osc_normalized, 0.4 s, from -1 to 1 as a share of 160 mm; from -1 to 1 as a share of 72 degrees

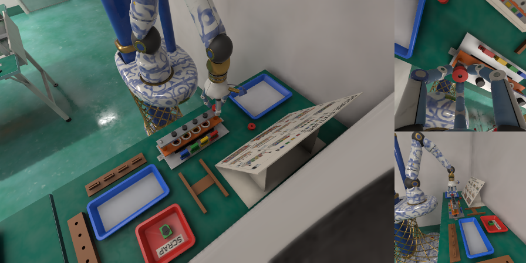R 392 93 121, 0 0 -100, 0 -100 0, 33, tips 0 -25 146, 21 12 146, -22 12 146. Base. Camera 746 -204 678, -46 26 -85, 57 82 -5

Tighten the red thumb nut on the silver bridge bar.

[0.001, -0.001, -0.002, 0.005, 0.005, 0.688, 0.45, 0.000, -0.013, 0.004, 0.018, 0.009, 0.006, -0.014, 0.010, 0.000, 0.000, 0.000, 0.000]
